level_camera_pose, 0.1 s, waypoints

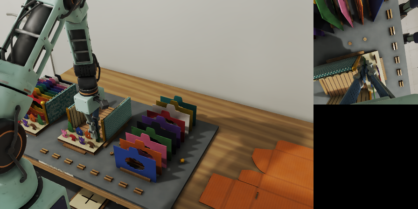R -233 752 914, 0 100 0, -47 0 -88, 2. Base. Camera 1620, 0 56 83, 100 0 0
R442688479500600500453500412002 B500500500

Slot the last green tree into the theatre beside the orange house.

R442691479500600501454501411000
